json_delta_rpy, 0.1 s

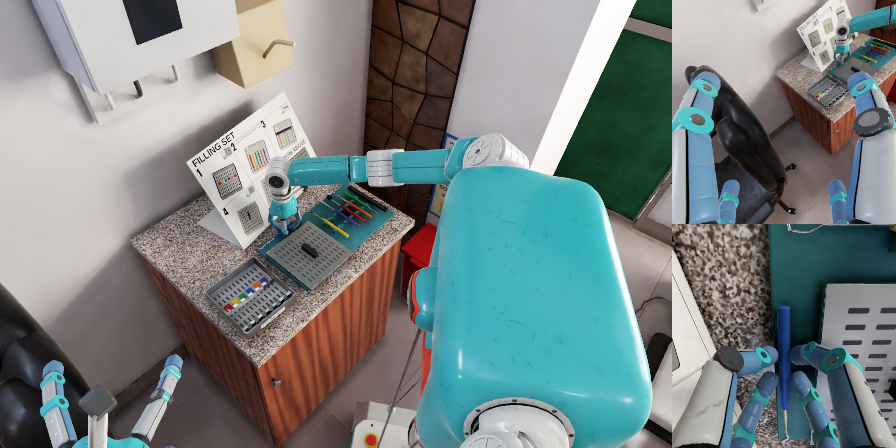R 531 -427 782, -1 -1 -100, -24 97 -1, 20, tips 0 -17 123, 17 0 123, 0 17 124, -17 0 123. L 442 330 1340, 47 -71 -52, -62 -69 38, 126, tips 0 73 123, 73 0 123, 0 -73 123, -73 0 123. Base. Camera 202 442 1792, 13 -66 -74, -98 -21 1

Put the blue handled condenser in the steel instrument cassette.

{"right": {"position": {"x": 0.2, "y": -0.5, "z": 0.1}}}
